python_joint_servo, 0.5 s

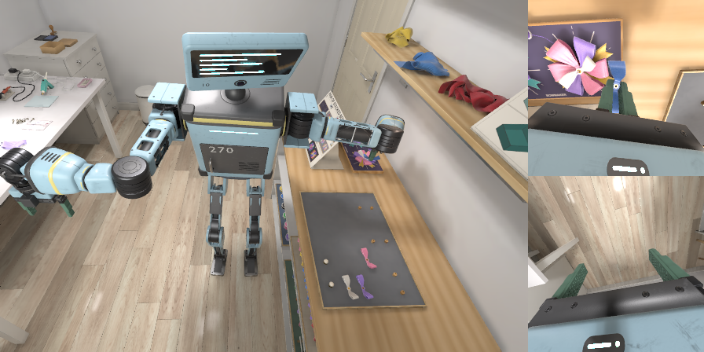R joints 108 -2 85 98 91 95 84, 376 -580 227, 0 0 -100, 0 100 0, 110. L joints 109 76 110 84 -92 -72 98, -163 712 103, 1 0 -100, 97 -22 1, 11. Torso joints 460. Base. Camera 929 58 969, -72 6 -69, 1 100 8
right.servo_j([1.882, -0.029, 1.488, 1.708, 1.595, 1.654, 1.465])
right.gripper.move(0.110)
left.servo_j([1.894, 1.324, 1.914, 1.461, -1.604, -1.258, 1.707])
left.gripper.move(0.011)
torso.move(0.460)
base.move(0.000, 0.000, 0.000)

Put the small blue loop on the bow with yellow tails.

right.servo_j([1.881, -0.030, 1.488, 1.707, 1.595, 1.654, 1.467])
left.servo_j([1.919, 1.586, 1.987, 1.209, -1.725, -1.178, 1.849])
left.gripper.move(0.000)
